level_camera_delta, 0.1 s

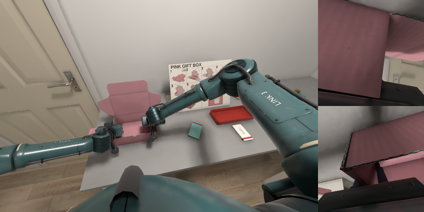R -38 522 416, -11 85 51, -98 -2 -18, 27. L -240 507 392, -13 57 81, -99 1 -17, 2. Base. Head -11 43. Camera 553, 0 68 73, 100 0 0

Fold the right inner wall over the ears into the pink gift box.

R508504503500501499473 L498507499503499501498 B500500500
